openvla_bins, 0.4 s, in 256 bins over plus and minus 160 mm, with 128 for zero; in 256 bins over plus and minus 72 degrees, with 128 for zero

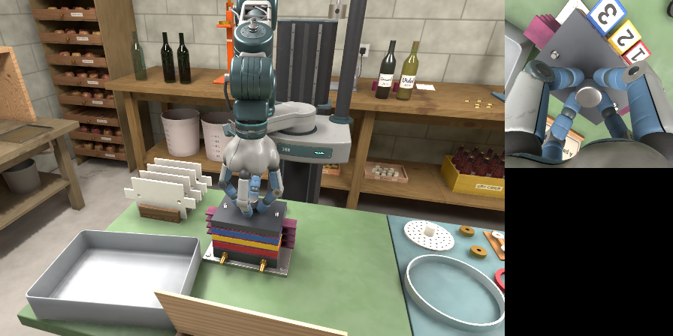R -4 75 653, -1 88 48, 97 12 -21, 24, tips 0 -22 157, 21 0 157, 0 22 157, -22 0 157. Base. Camera 510, 1 -88 -48

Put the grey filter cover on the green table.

128 124 126 128 128 128 16 128 128 128 128 128 128 128 128 128 128 128 128 128 128 128
